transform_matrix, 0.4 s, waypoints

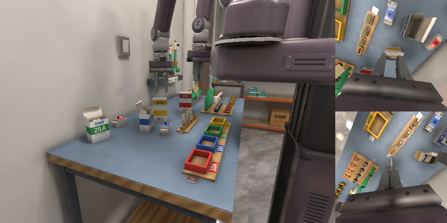R 262 -192 1046, 3 2 -100, 67 75 3, 6. L 387 -71 1005, -2 0 -100, 95 33 -1, 30. Base. Camera 56 610 1121, 39 -88 -28, -91 -41 0
right matrix: -0.746 0.666 0.025 0.262 0.666 0.746 0.016 -0.192 -0.008 0.029 -1.000 1.046; gripper: 0.006
left matrix: -0.326 0.945 -0.015 0.387 0.945 0.326 -0.001 -0.071 0.004 -0.015 -1.000 1.005; gripper: 0.030
base: 0.000 0.000 0.000

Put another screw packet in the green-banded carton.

right matrix: -0.987 -0.156 0.039 0.270 -0.156 0.988 0.014 -0.199 -0.041 0.007 -0.999 1.107; gripper: 0.007
left matrix: -0.049 0.999 -0.003 0.284 0.999 0.049 0.001 -0.030 0.001 -0.002 -1.000 0.990
